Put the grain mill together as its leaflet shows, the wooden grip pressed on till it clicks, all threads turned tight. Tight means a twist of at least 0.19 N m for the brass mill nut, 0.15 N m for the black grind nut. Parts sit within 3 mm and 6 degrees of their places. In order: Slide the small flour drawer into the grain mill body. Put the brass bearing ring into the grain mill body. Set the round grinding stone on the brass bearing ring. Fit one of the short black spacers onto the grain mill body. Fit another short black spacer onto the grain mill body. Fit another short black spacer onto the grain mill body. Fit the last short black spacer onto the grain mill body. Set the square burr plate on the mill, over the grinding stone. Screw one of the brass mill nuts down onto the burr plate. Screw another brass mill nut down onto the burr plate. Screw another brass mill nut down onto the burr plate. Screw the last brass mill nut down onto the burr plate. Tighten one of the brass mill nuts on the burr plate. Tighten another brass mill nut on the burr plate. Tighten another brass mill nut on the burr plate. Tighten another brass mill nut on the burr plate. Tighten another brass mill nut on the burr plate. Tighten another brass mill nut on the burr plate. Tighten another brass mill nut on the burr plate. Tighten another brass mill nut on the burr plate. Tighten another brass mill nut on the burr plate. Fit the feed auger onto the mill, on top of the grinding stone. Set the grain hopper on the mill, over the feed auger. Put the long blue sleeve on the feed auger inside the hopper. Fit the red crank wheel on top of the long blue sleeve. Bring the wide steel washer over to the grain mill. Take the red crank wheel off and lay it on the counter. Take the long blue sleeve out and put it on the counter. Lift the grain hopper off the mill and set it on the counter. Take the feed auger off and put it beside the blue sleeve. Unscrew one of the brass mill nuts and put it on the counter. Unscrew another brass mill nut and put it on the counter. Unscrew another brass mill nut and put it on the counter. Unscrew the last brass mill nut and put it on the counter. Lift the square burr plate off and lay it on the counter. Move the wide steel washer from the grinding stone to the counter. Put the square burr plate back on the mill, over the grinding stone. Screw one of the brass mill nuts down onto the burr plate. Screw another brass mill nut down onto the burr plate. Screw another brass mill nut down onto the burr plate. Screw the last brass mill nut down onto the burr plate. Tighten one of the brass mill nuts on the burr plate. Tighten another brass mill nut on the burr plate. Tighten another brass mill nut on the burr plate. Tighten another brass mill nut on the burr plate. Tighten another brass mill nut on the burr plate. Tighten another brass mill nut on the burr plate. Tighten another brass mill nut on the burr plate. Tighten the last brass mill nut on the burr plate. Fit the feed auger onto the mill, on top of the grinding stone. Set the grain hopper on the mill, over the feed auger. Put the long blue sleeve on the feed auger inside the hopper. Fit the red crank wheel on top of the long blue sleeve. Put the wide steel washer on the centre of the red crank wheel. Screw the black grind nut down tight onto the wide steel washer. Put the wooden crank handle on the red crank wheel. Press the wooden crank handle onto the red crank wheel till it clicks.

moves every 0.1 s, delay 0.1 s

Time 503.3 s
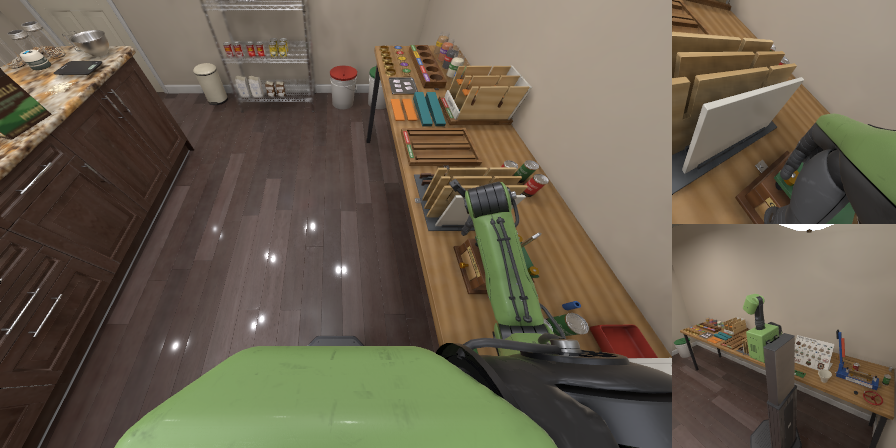C558 R606643334498600498595503530019t515523624i515571625m506543574r490541566e593618257 E500558

R527504497501514498500
R522503497500512498500
R516502497500509499500
R509501498500505499500
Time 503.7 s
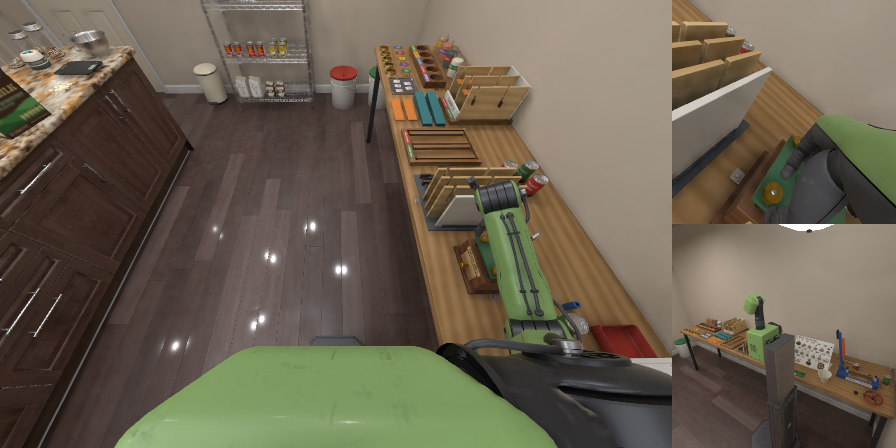C558 R616645333499600500599501511019t515523624i515571625m506543574r490541566e596616258 E500558

hold
R501499499
hold
R500501500
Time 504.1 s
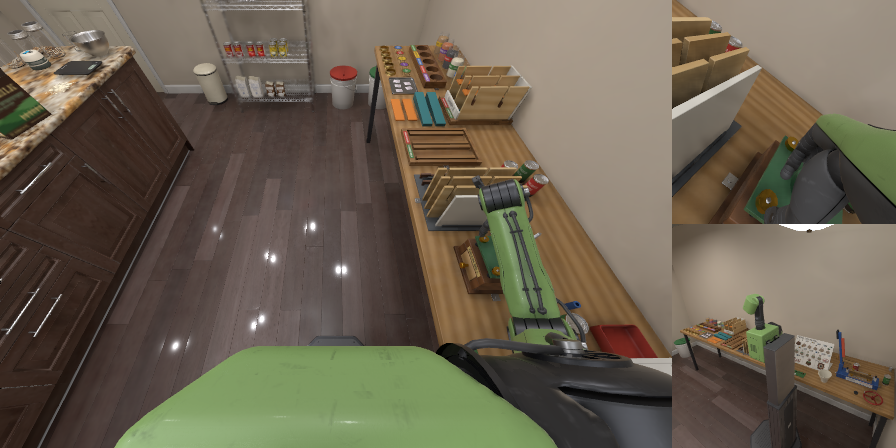C558 R618645333500600500600500509019t515523624i515571625m506543574r490541566e597616258 E500558

R499509500500497500500
R499517500500495500500
R499518499500494500500
R500514500500495500500
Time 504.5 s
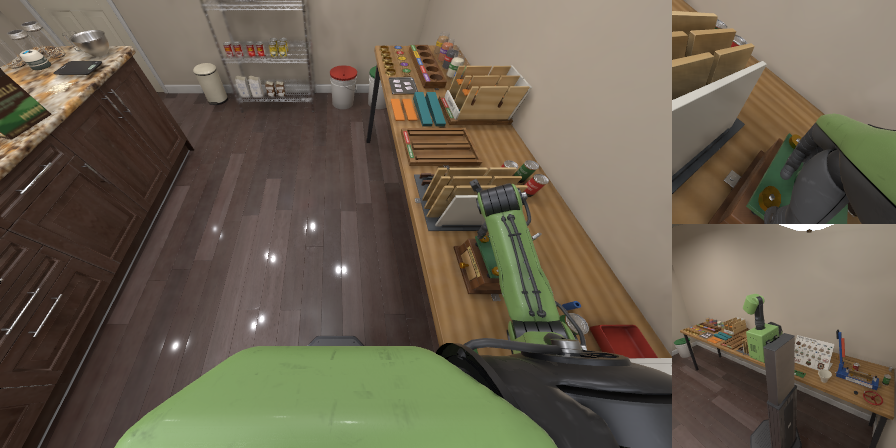C558 R618649333500600500599500512019t515523624i515571625m506543574r490541566e597616257 E500558

R500508500
hold
hold
hold
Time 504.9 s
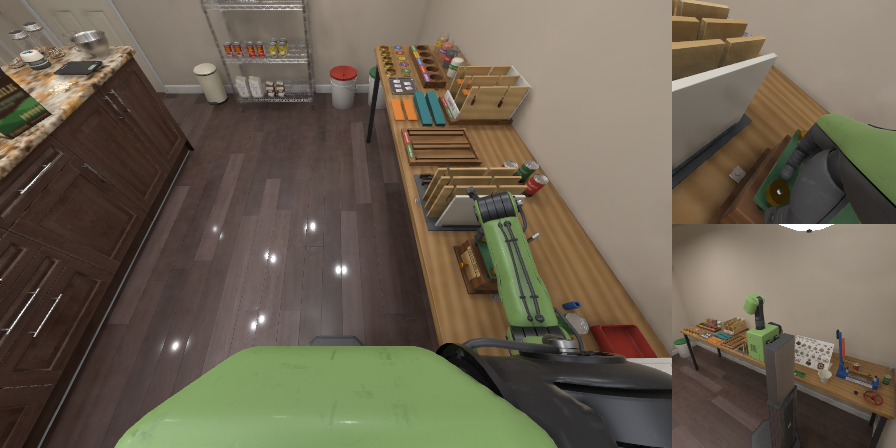C558 R618652333500600500599500517019t515523624i515571625m506543574r490541566e596617255 E500558

hold
hold
R499500501
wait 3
Rt500505500i500497500
hold
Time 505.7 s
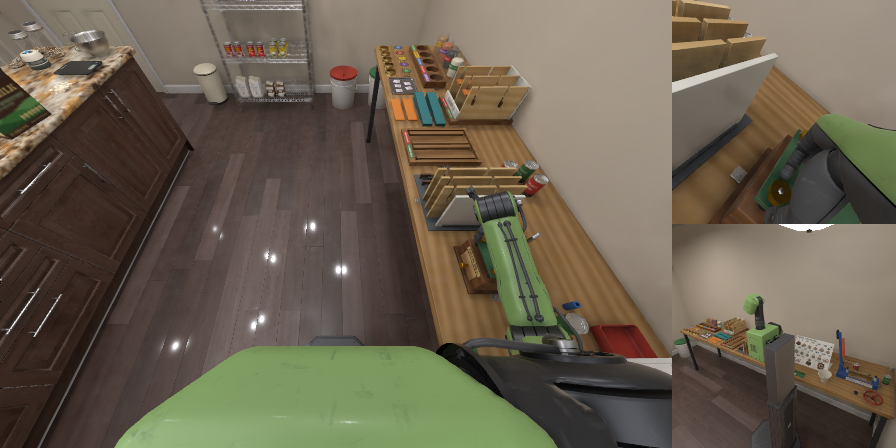C558 R618652333500600500599500517019t515523624i515571625m506543574r490541566e596617255 E500558

Rt500505500i500497500
Rt500504500i500496500
Rt500504500
Rt500499500i500496500
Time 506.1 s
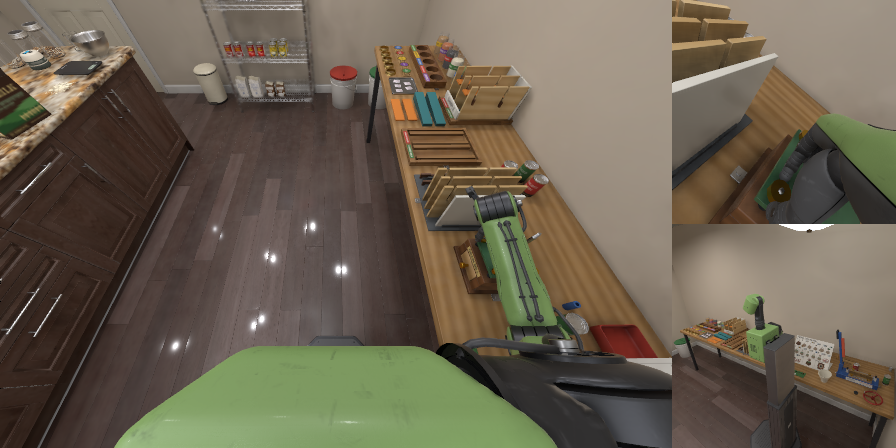C558 R618652333500600500599500517012t515528625i515566625m506543574r490541566e596617255 E500558

Ri500496500
Rt500504499i500498500
Rt501511498i501492498m500500498r500500498
Rt501517495i502486495m500500497r500500497
Rt502518495i503485495m500500497
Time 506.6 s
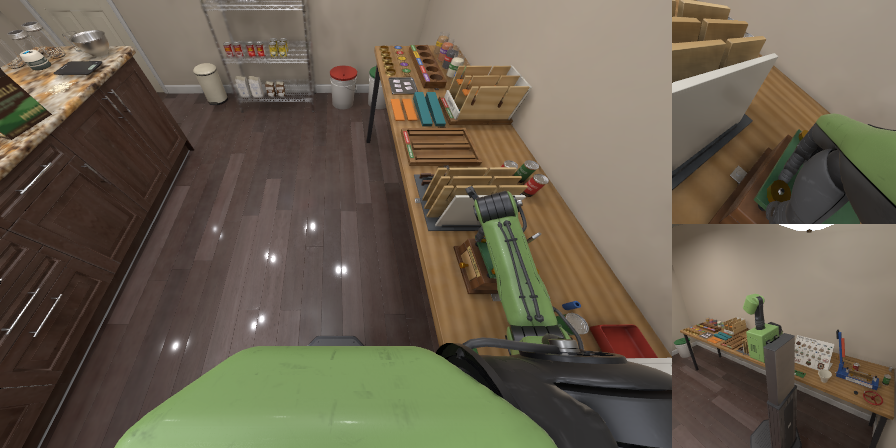C558 R618652333500600500599500517011t515528624i515565625m506543574r490541566e596617255 E500558

Rt501518495i503484495m500500497r500500497
Rm500500497r500500497
Rm500500497
Rm500500497r500500497
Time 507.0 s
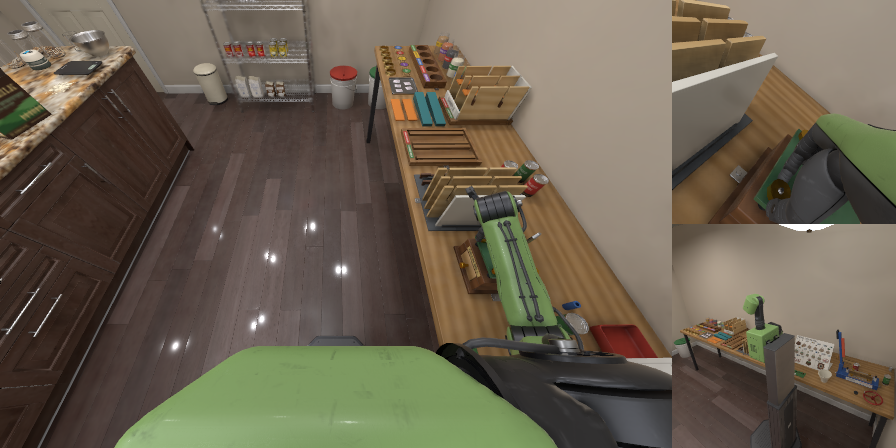C558 R618652333500600500599500516009t516530624i516564625m506543569r490541561e596617255 E500558

hold
Rm500500497r500501497
hold
hold
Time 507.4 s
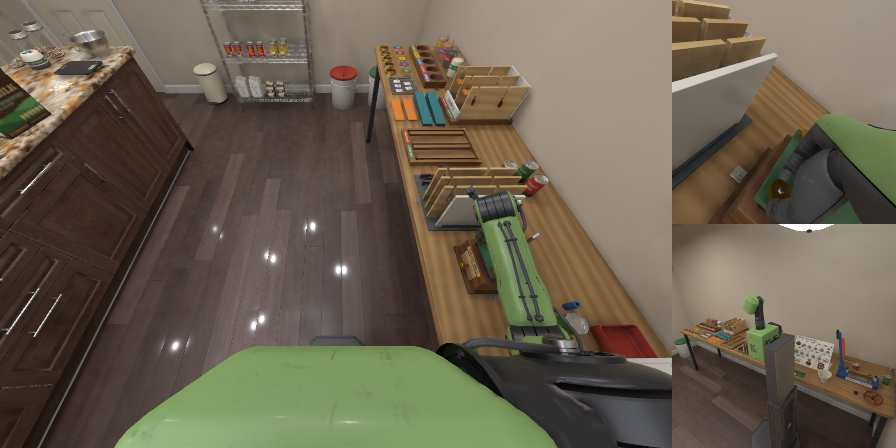C558 R618652333500600500599500516009t516530624i516564625m506543566r490541558e596617255 E500558

Rm500501498r500501498
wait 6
Rt501509497i501491497m500500501r500500501
Rt500496500i500504500m500500502r500499502
Rt498495500i501505500m500500503r500499503
Rt493498500i507503500m500500503
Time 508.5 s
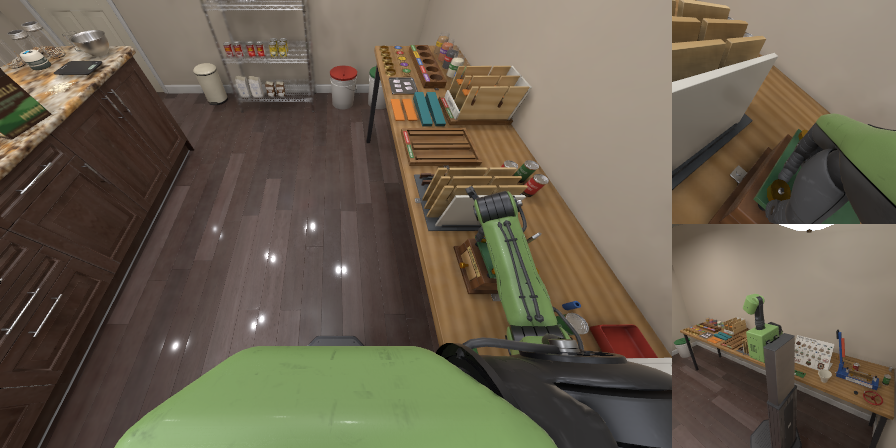C558 R618652333500600500599500517014t515527624i516567625m507544565r490542558e596617255 E500558

Rt488502500i512498500r500500502
Rt486506500i514494500m500500502
Rt491508500i509493500r500500502
Rt500511500i501490499m500500502
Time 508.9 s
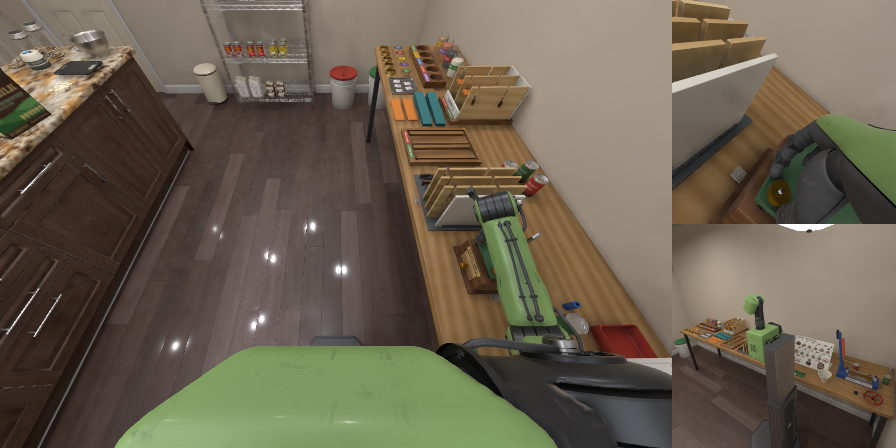C558 R618652333500600500599500517008t501531625i531563625m506544568r490542560e596617255 E500558

Rt509515498i493485496
Rt513517497i491483494
Rt515511498i493488495
Rt515511498
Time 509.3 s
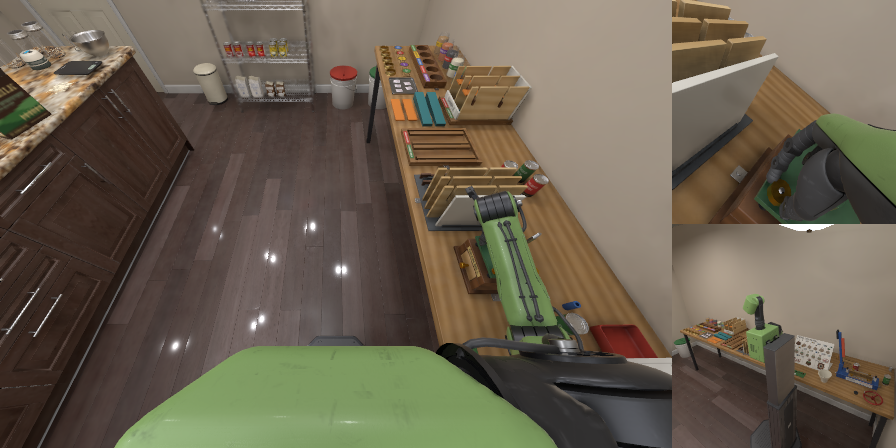C558 R618652333500600500599500517001t503535625i528557625m506544569r490542561e596617255 E500558

Rt515512497i494488495m500500501r500500501
Rt513514495i493488494
R500500499500500500500t513516495
Rt513517494i494487494
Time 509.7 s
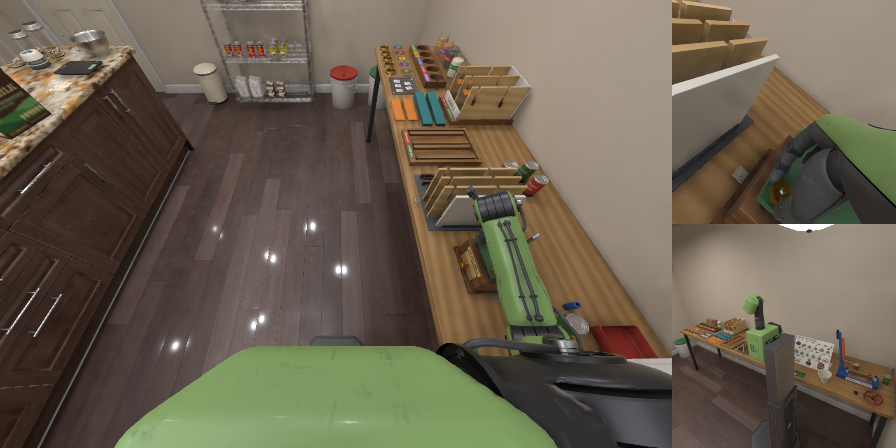C558 R617652333500600500599500517006t508531625i523560625m506544570r490542562e596617255 E500558

Rt513518494i496485494
Rt512519493i496484494
hold
Rt507498500i496503500
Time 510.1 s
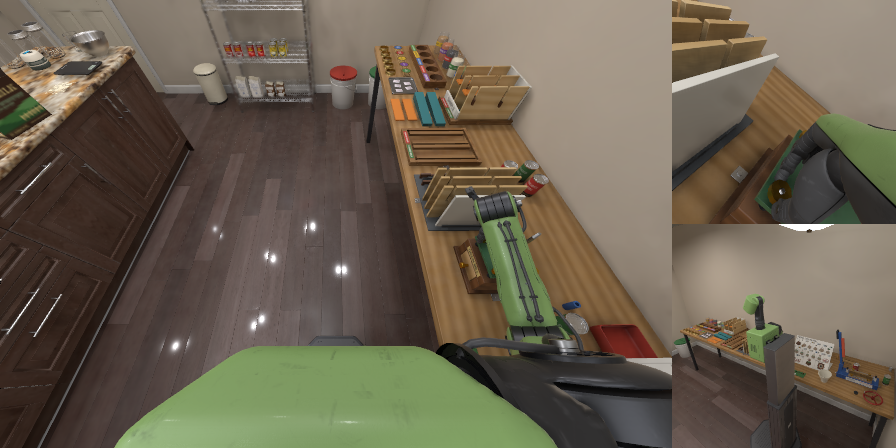C558 R617652333500600500598500517008t510530624i517562625m506544570r490542562e596617255 E500558

Rt508495500i498505500
Rt507495500i498506500
Rt498498500i503503500
Rt489501500i510500500
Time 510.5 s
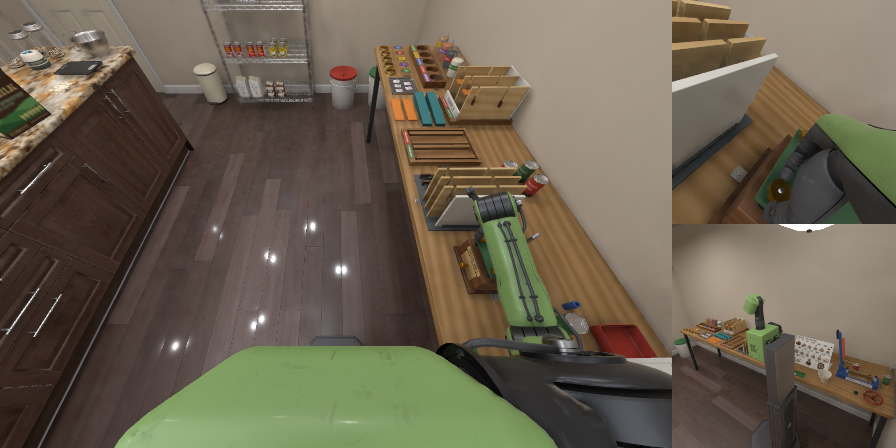C558 R617652333500600500599500517015t517526624i515568625m507544570r490542562e596617255 E500558

Rt484505500i514495500
Rt486508500i513493500
Rt495509500i505491499
Rt506514499i497487497
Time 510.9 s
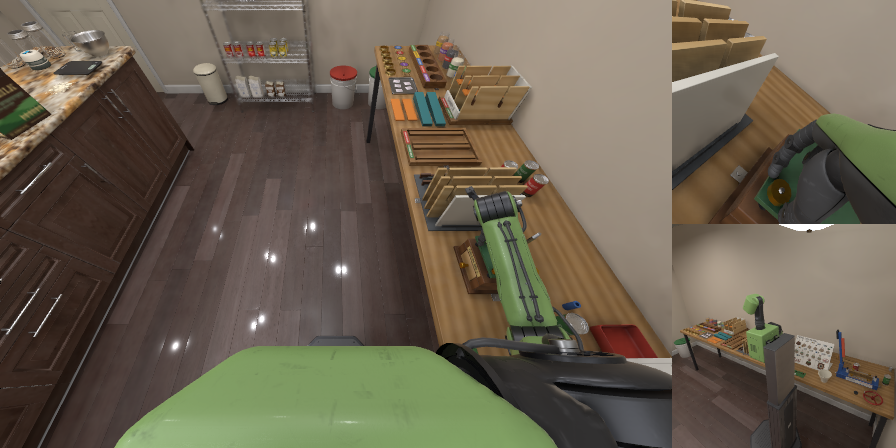C558 R617652333500600500599500517008t500531625i531563626m506544570r490542562e596617255 E500558

Rt513517497i491483494
Rt516511498i493487495
hold
Ri494488495
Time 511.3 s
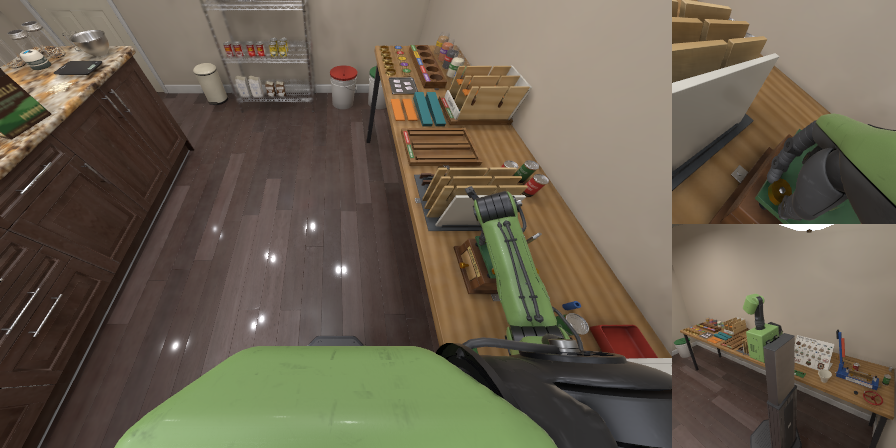C558 R617652333500600500599500517002t505534625i528557625m506544570r490542562e596617255 E500558

Rt512513496i493488495
Rt512515495i492488494
Rt512516494
Rt513517494i495487494
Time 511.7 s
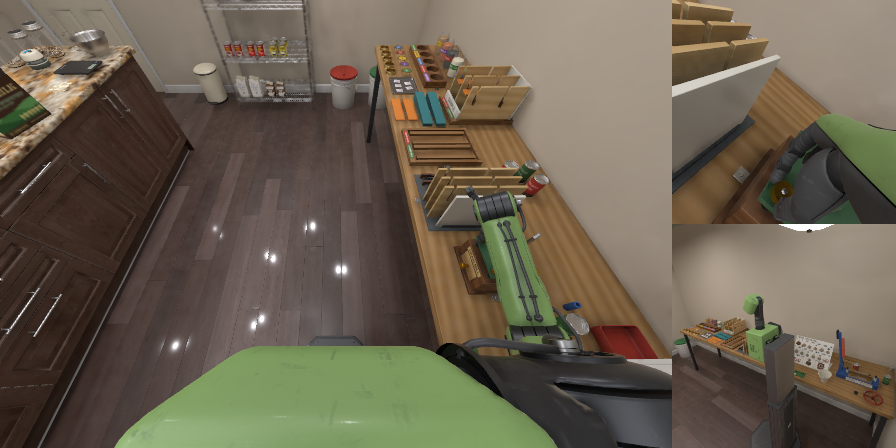C558 R617652333500600500598500517005t508532625i523560625m506544570r490542562e596617254 E500558

Rt513518493i496485494
hold
Rt506518494
Rt506511497i500491497
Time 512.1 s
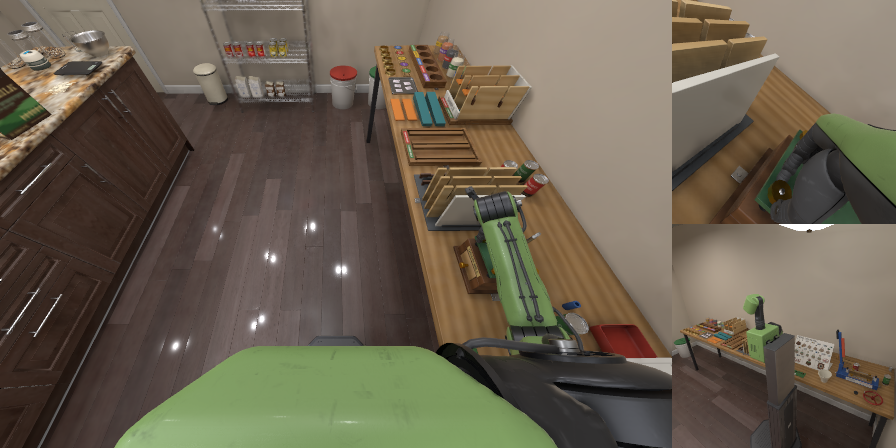C558 R617653333500600500598500517009t511530624i517562625m506544570r490542562e596617255 E500558

Rt507500500i499502500
Rt507495500i498506500
Ri499505500
hold
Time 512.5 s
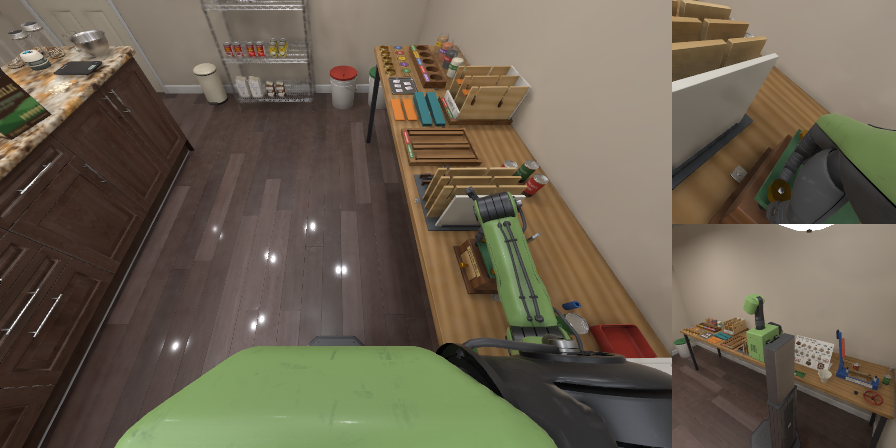C558 R617652333500600500599500517014t516527624i515567625m507544570r490542562e596617255 E500558

Rt500499500
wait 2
Rt499500500m500500502r500499503
Rm500499504r500499504
Rt499498500i500502500
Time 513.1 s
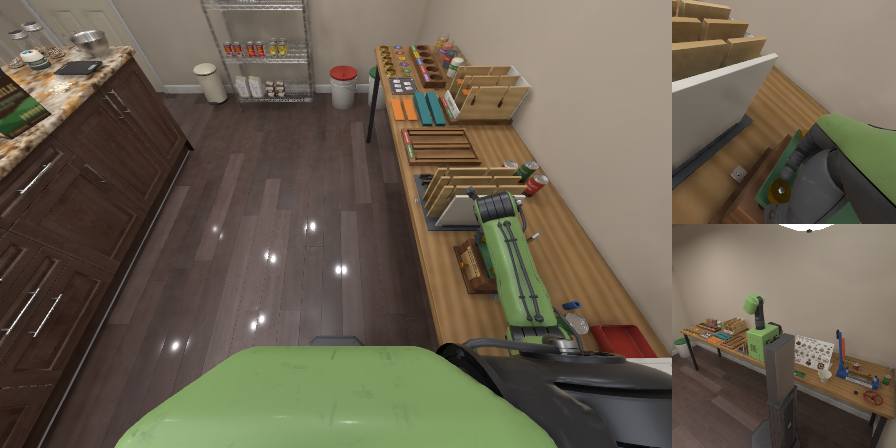C558 R617652333500600500599500517016t516525624i515569625m507544570r490541562e596617255 E500558

R500499500
hold
R500498500
R500497500500501500500
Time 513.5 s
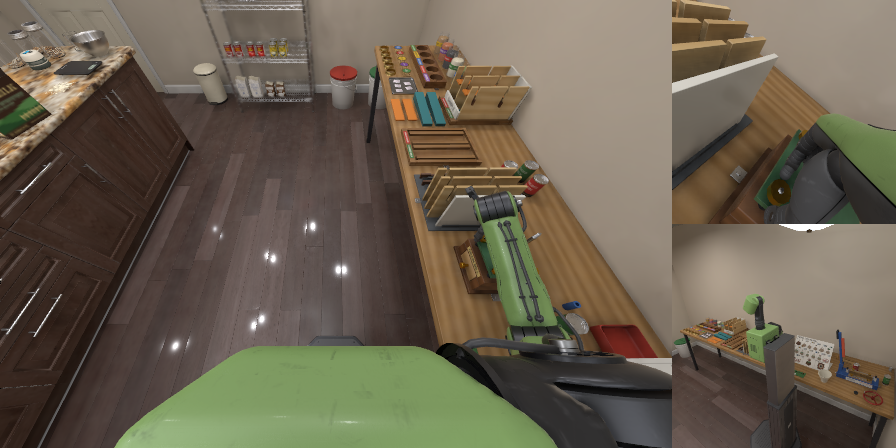C558 R617652333500600500599500517019t515523624i515570625m507543574r490541566e596617255 E500558

R500489500500504500500
R500479500500507500500
R500467505502508499500
R501458510504508499500
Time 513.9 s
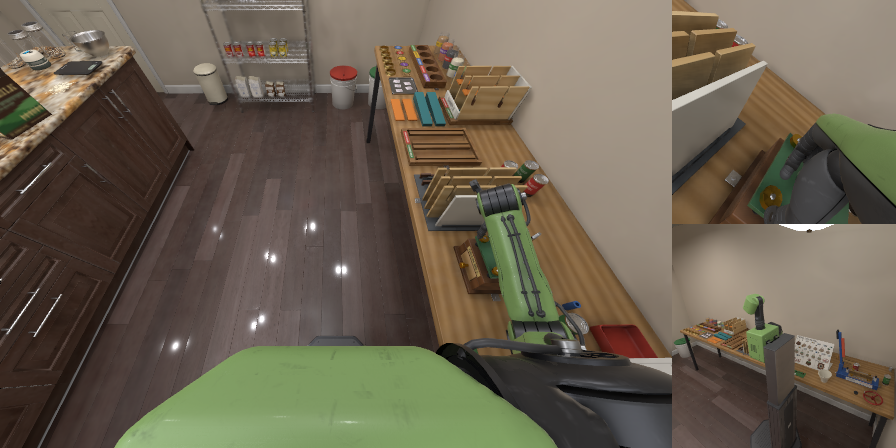C558 R617646333500600500600500510019t515523624i515570625m507543574r490541566e596616257 E500558

R507458515506508499500
R514464518507508499500
R523484513505511500500
R530505503500514501500
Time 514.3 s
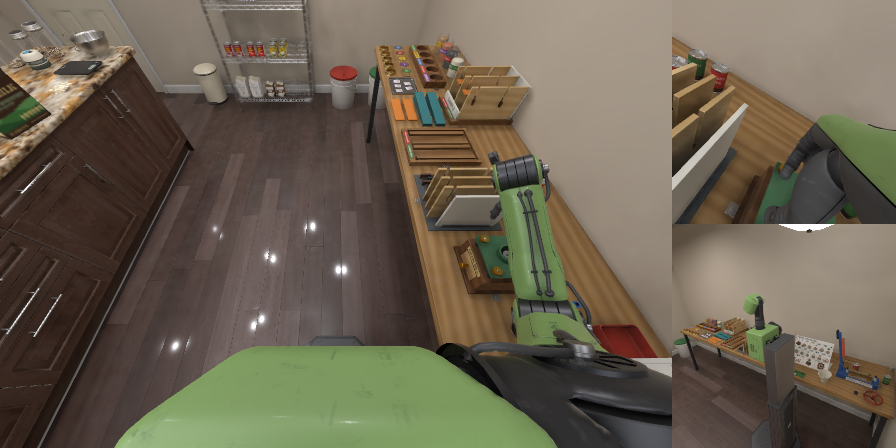C558 R623630340502600510600499495019t515523624i515570625m507543574r490541566e599610267 E500558

R533519495497516502500
R533522491496517502500
R530522488497516501500
R528520486497515500500
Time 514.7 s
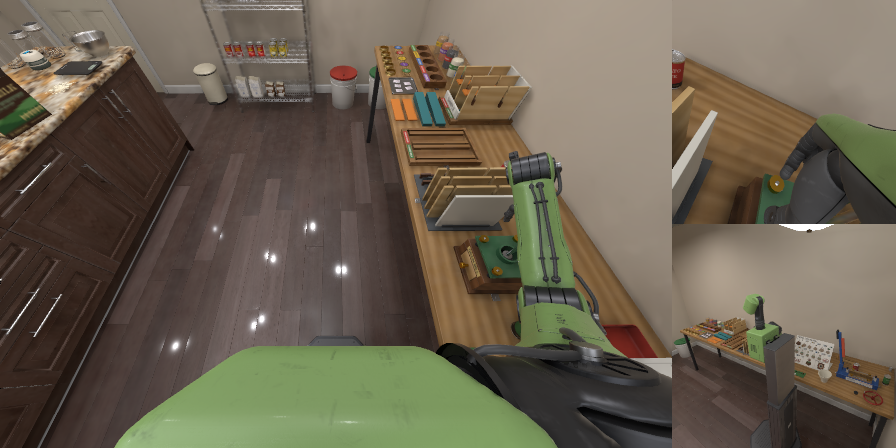C558 R636639337501600504596501472019t515523624i515570625m507543574r490541566e601607270 E500558

R524517486497513500500
R518513487497511501500
R510508492498507500500
R504503496
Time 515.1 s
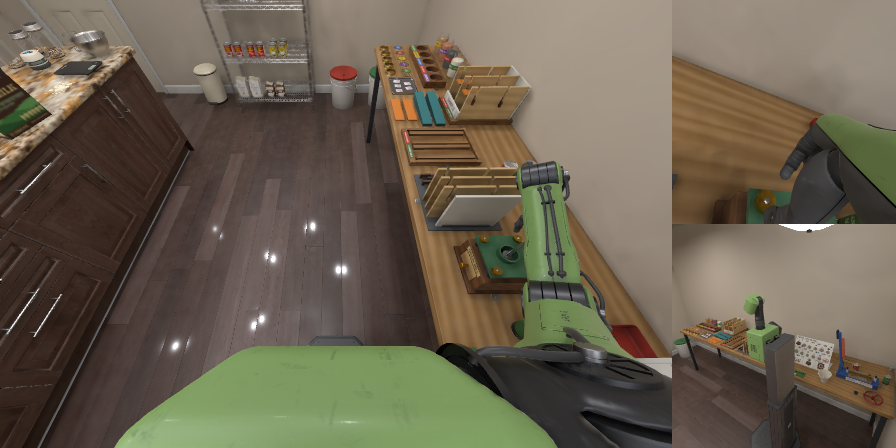C558 R644645333500600500590500457019t515523624i515570625m507543574r490541566e601605272 E500558

hold
hold
R498509501500495500500
R498518503500491500500
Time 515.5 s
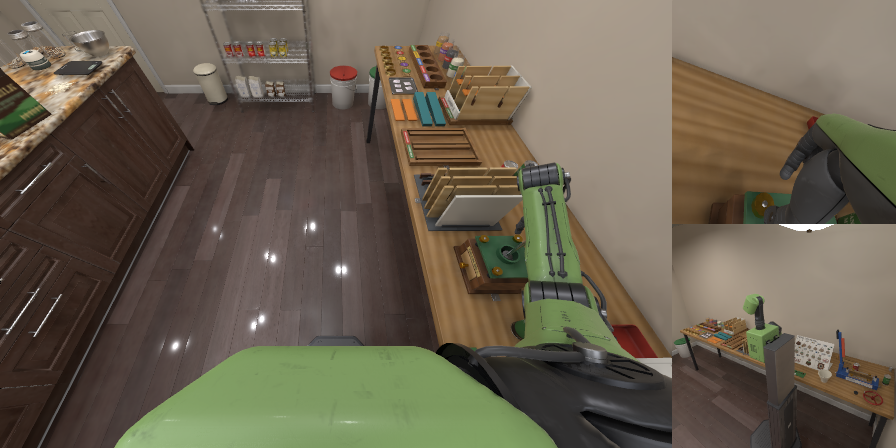C558 R645645332501600500590500457019t515523624i515570625m507543574r490541566e602605271 E500558

R497519502500491500500
R498514502500493500500
R498508501500496500500
hold
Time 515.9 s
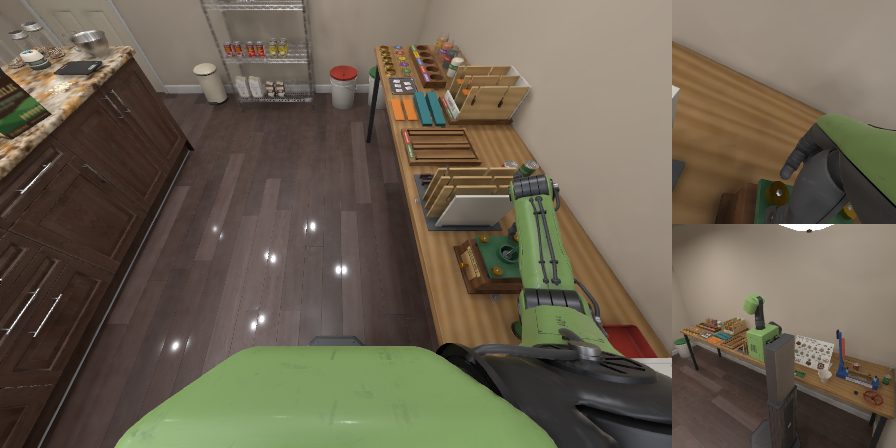C558 R644652333500600500595500468019t515523624i515570625m507543574r490541566e601608269 E500558

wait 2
Rt500505500i500496500
hold
Rt500505500i500496500
Rt500504500i500496500
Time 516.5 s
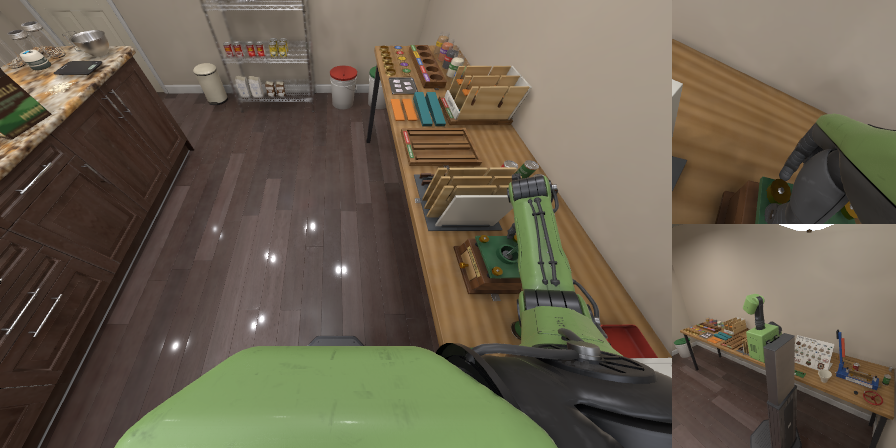C558 R643652333500600500595500469014t515526624i515568625m507543574r490541566e600608268 E500558

Rt500504500i500496500
Rt500499500i500496500
Rt500502499i500498499
Rt500509498i501492498m500500498r500500499
Rt501516496i502487496m500500497r500500497
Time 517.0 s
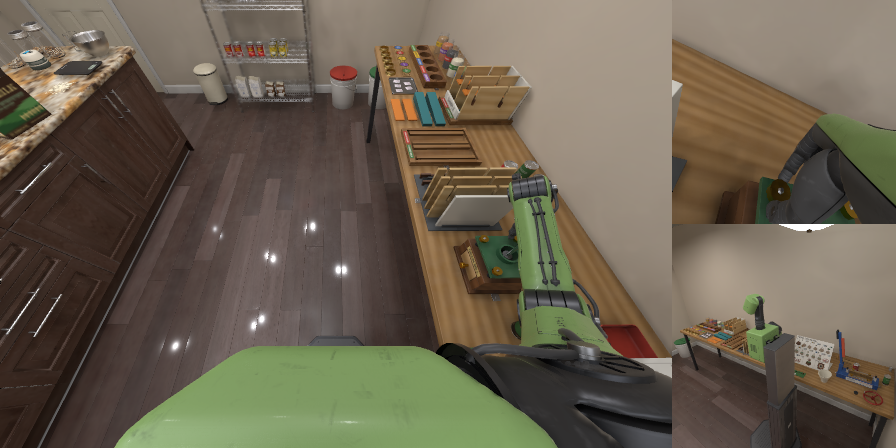C558 R643652333500600500595500469010t515529624i515564625m507543574r490541566e600608268 E500558

Rt501518495i502485495m500500497
Ri502484495m500500497r500500497
Rt502517495m500500497r500500497
Rm500500497
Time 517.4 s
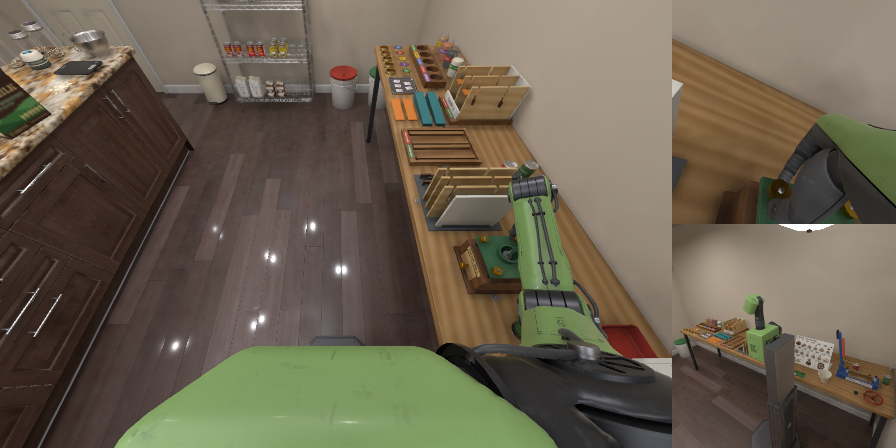C558 R643652333500600500595500469008t515530624i515563625m507544570r490541562e600608268 E500558

Rm500500497r500500497
hold
Rm500500497r500501497
hold
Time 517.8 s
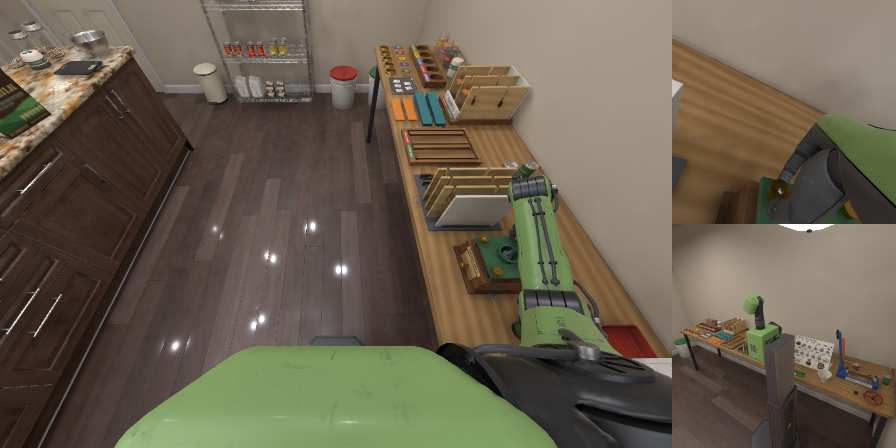C558 R643652333500600500595500469008t515530624i515563625m507544567r490541559e600608268 E500558

Rm500500497r500501498
hold
hold
Rm500501499r500501499
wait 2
Rt501509497i502491497m500499502r500499501
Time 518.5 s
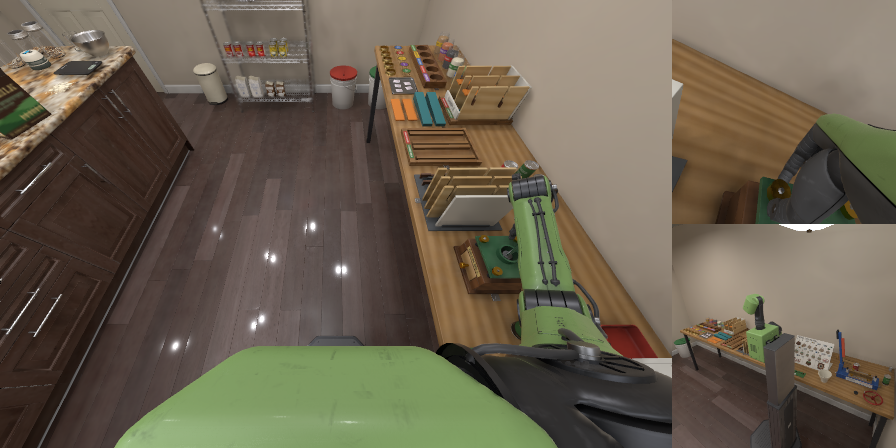C558 R643652333500600500595500469008t515530624i515563625m507545563r490543556e600608268 E500558

Rt500496500i500504500m500499503r500499503
Rt498495500i501505500m500499503
Rt493497500i506503500m500500503r500499503
Rt488502500i511498500
Rt487506500i513494500m500500502r500500502
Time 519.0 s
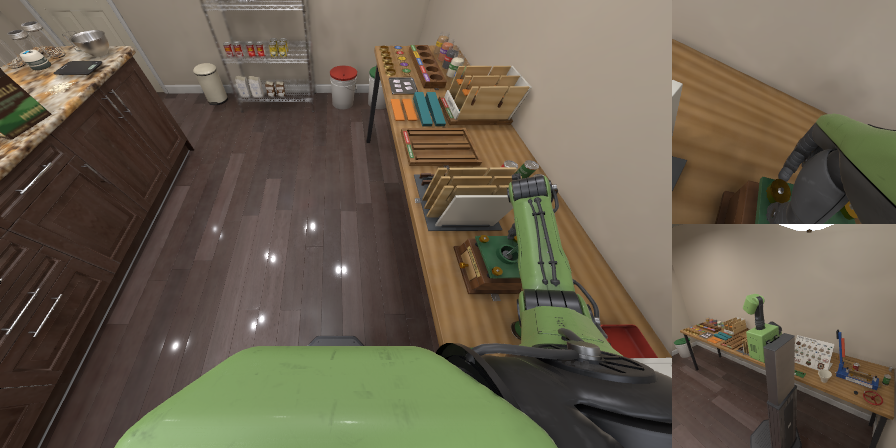C558 R643652333500600500595500469014t511526624i519567625m507544567r490541559e600608268 E500558

Rt491508500i509493500
Rt500511500i501490499m500500501
Rt509515498i494486496m500500501r500500501
Rt514517497i492483494
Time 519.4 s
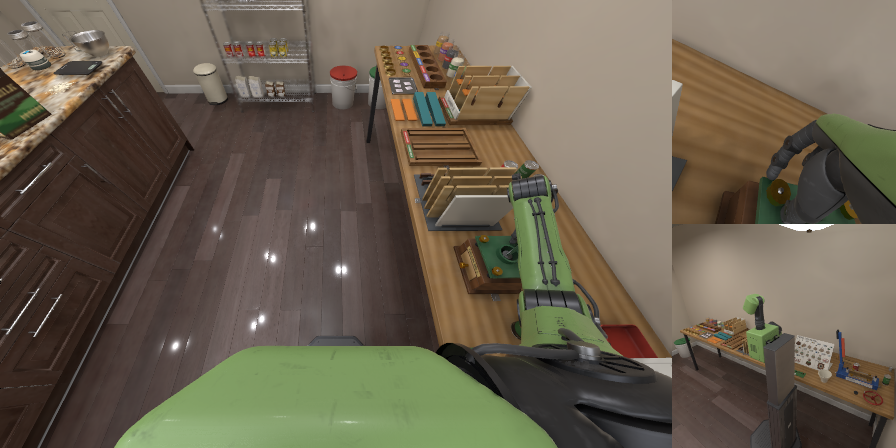C558 R643652333500600500595500469000t501536625i529558625m507544568r490542561e600608268 E500558

Rt515510498i493488495m500500501
hold
Rt515511498r500500501
Rt515512496i495487494m500500501
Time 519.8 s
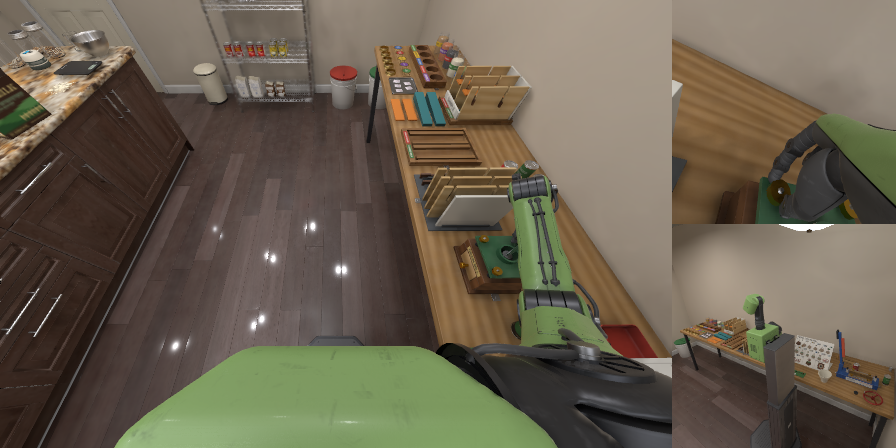C558 R643652333500600500595500469000t503536624i526558625m507543569r490541561e600608268 E500558

Rt515514496i494486494
Rt515515495
Rt515516494i495485493
Rt516517494
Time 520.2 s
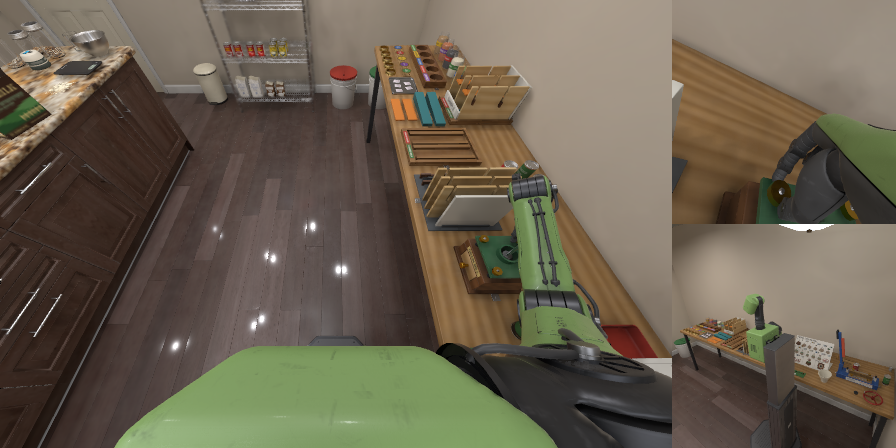C558 R644652333500600500595500469004t505533624i521561625m507543570r490541562e600608268 E500558

hold
Rt509498501i497502500
Rt508495500i497505500
Rt507495500i498505500
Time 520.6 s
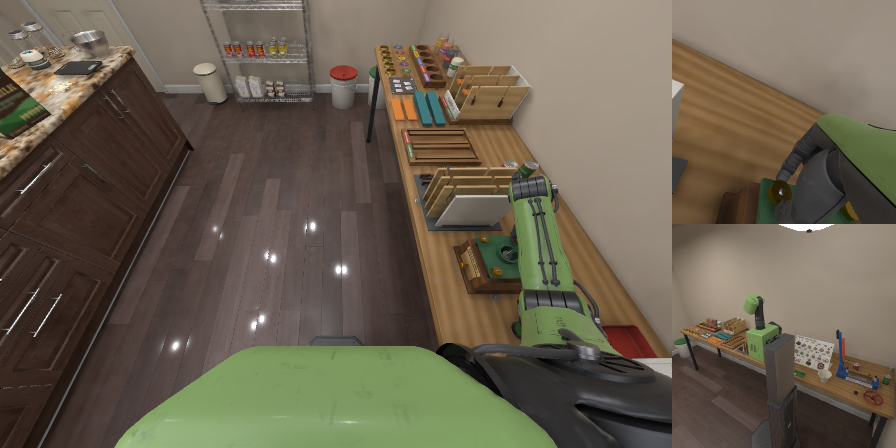C558 R644653333500600500595500469007t508531624i517563625m507543570r490541562e600608268 E500558

Rt499497500i503503500
Rt491501500i509499500
Rt487505500i513495500
Rt488508500i512493500
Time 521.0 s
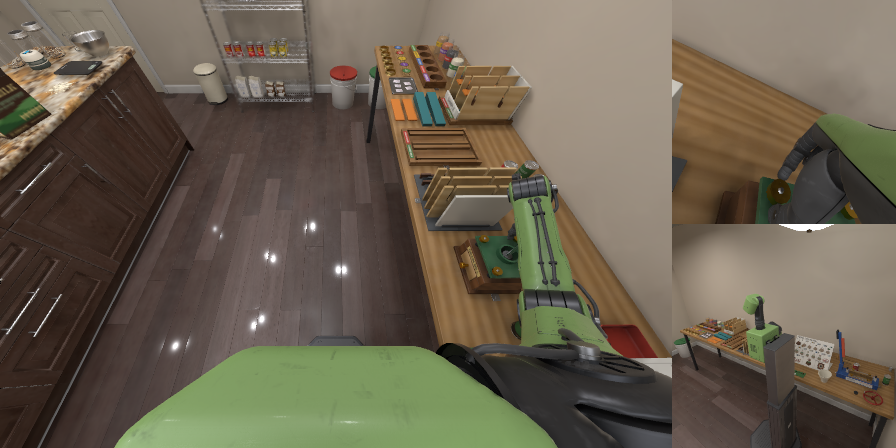C558 R643652333500600500595500469014t510526624i519567625m507544570r490541562e600608268 E500558

Rt496509500i504492499
Rt506513499i496488497
Rt513516498i492483495
Rt516511499i493486496
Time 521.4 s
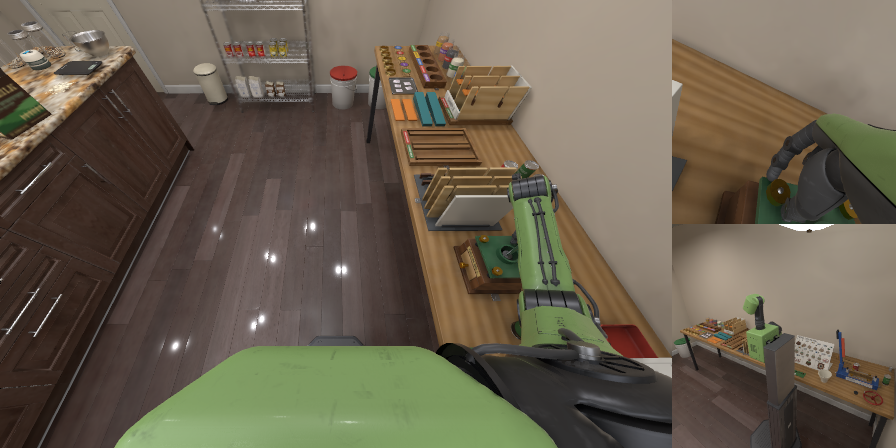C558 R643652333500600500595500469000t501536624i528559625m507544570r490541562e600608268 E500558

Rt515511498i494487495
Rt515512497
Ri494486494
R500500500t513515495i494486493
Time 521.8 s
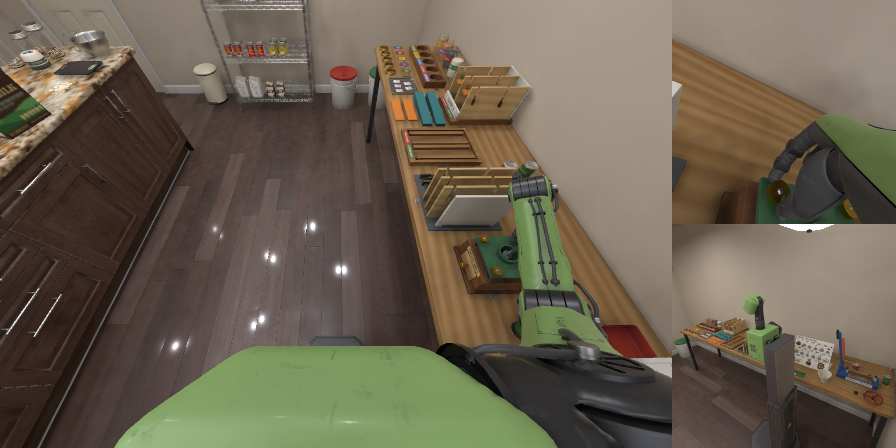C558 R644652333500600500595500469003t506534625i526559626m507544570r490541562e600608269 E500558

Rt513516494i494485493
Rt514517494
Ri497484494
Rt514518494i498484494
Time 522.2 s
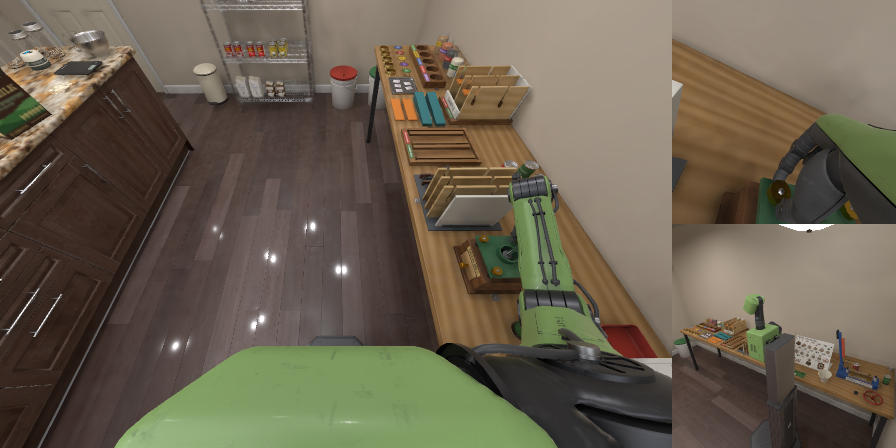C558 R643652333500600500595500469005t506532624i520561625m507544570r490541562e600608268 E500558

Rt508499500i496502500
Rt508496500i497504500
Rt507495500i498505499
Rt502497500i502503500
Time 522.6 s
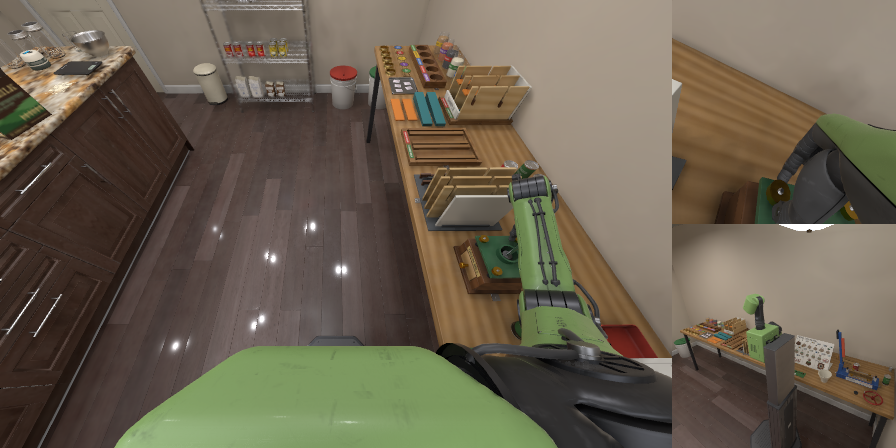C558 R643652333500600500595500469010t511528624i516564626m507544570r490541562e600608268 E500558

Rt493500500i507501500
Rt488504500i512497500
Rt486507500i512493500
Rt492508500i507492500
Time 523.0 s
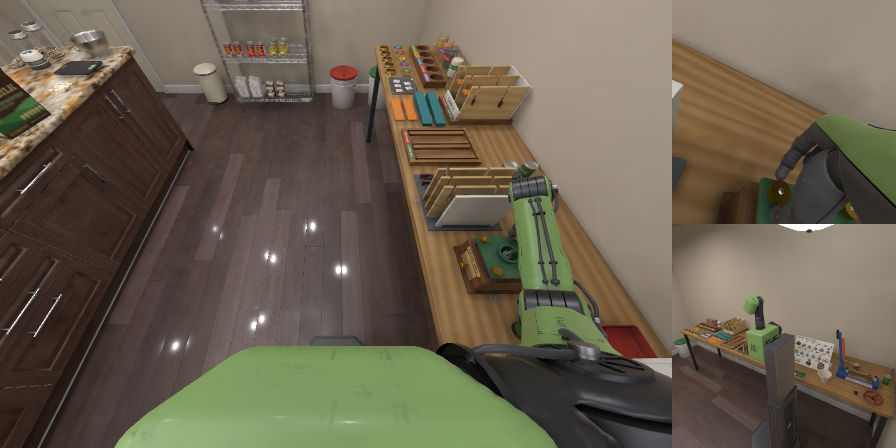C558 R643652333500600500595500469013t507527624i523566625m507544570r490541562e600608268 E500558

Rt502511499i499489498
Rt511516498i493485495
Rt514517497i492483494
Rt516511499i494487496
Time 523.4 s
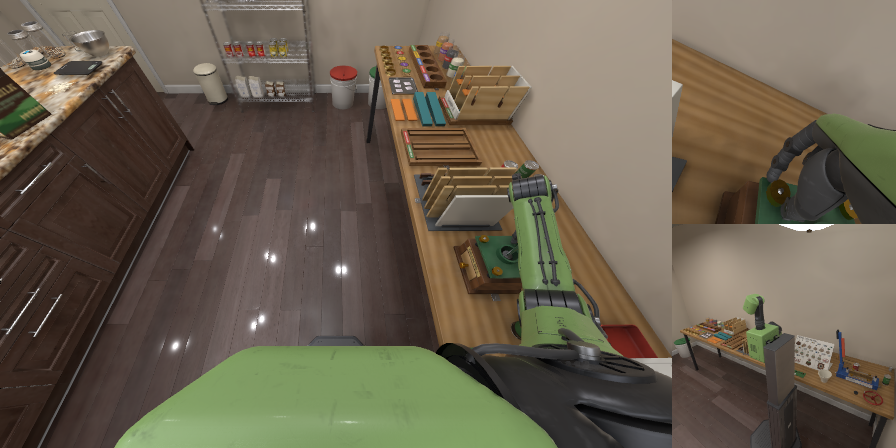C558 R644652333500600500595500469000t501536624i528558625m507544570r490541562e600608268 E500558

Ri494487495
Rt515512497
hold
Rt513514496i495486494
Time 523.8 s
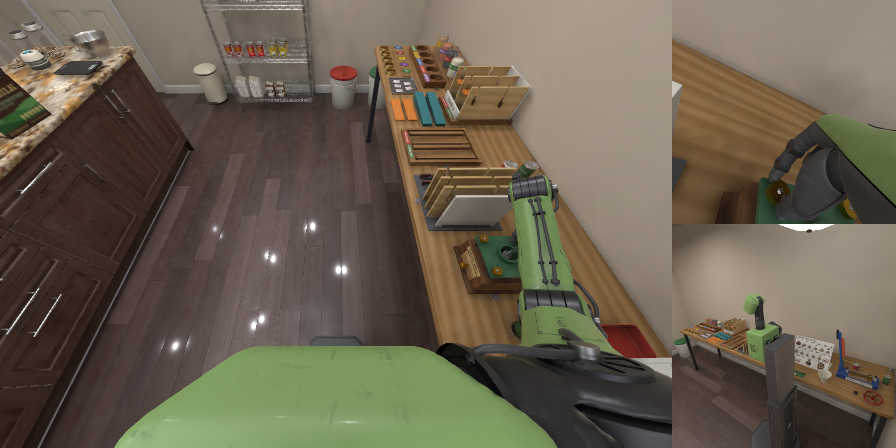C558 R644652333500600500595500469003t506533625i525559626m507544570r490541562e601608269 E500558

Rt513515495i495486493
Rt513516495
hold
Rt513517495i497485494
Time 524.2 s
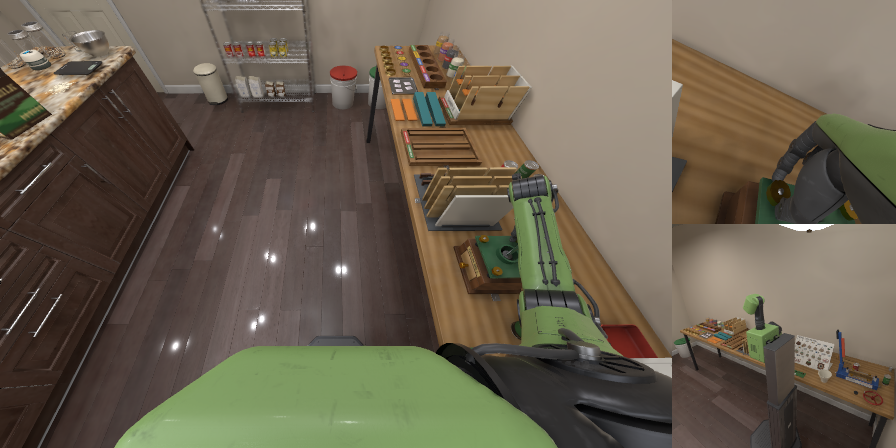C558 R644652333500600500595500469005t507532624i522561625m507544570r490541562e600608268 E500558

Rt503498500i499503500
Rt501495500i500506500
Ri502505500
Rt497499500i504502500
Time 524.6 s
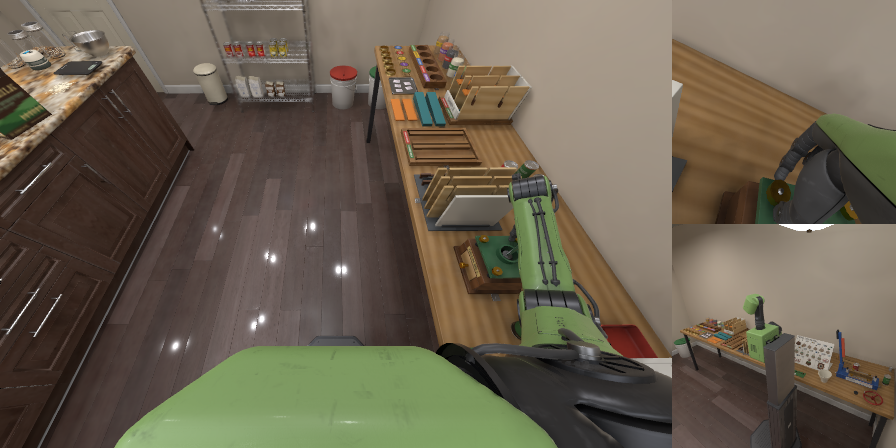C558 R644652333500600500595500469012t508528624i521566625m507544570r490541562e600608268 E500558

Rt494502500i507498500
Rt492505500i508495500
Rt494506500i505494500
Rt500508500i500492499
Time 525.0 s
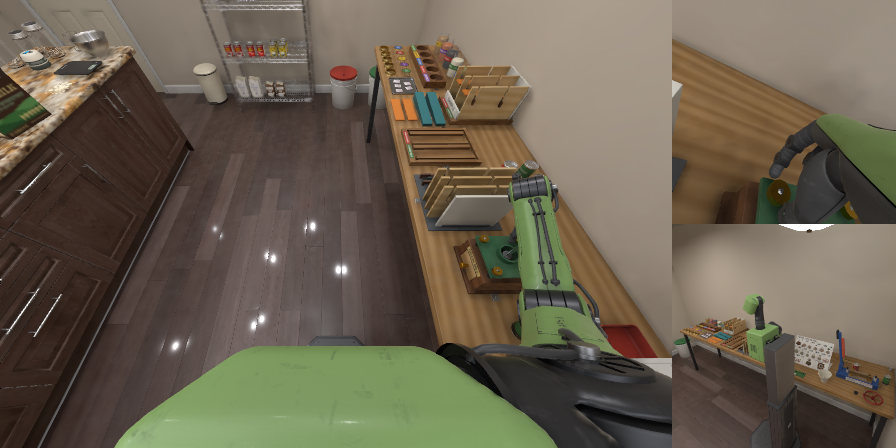C558 R643652333500600500595500469006t500532625i530562625m507544570r490541562e600608268 E500558

Rt509513499i495487497
Rt514516497i492484494
Rt516511498i493487495
hold
